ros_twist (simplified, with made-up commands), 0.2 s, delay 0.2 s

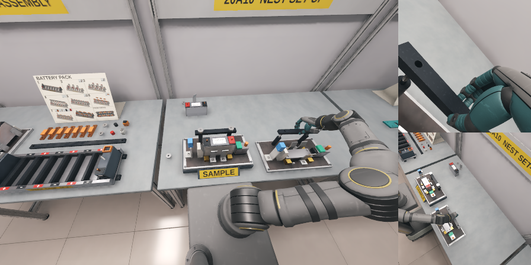R 391 -413 143, 0 -1 -100, 100 -2 0, 19, tips 13 23 104, 18 54 106, 4 54 105. Base. Head -6 53. Camera 14 149 690, 60 -6 -80, -10 -100 0

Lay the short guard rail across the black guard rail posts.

twist: {linear: {x: 0.003, y: 0.004, z: -0.025}, angular: {x: 0.00, y: -0.04, z: 0.00}}
gripper: {position: 0.004}
thumb: {thumb_x: 0.000, thumb_y: 0.000, thumb_z: 0.000}
index: {index_x: 0.000, index_y: 0.000, index_z: 0.000}
middle: {middle_x: 0.000, middle_y: 0.000, middle_z: 0.000}
cmd_vel: {linear: {x: 0.000, y: 0.000}, angular: {z: 0.00}}
head: {pan: 0.00, tilt: 0.00}
